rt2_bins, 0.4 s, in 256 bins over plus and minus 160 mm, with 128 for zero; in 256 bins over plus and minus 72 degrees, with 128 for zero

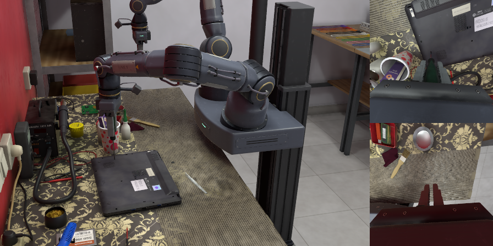R 341 -378 233, 0 0 -100, 0 -100 0, 8. L 509 115 130, 0 0 -100, 30 95 0, 26. Base. Camera 588 1452 747, -22 -89 -41, -97 23 1

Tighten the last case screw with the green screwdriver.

0 128 128 128 128 128 128 235 127 128 128 128 128 211 255 128 128 128
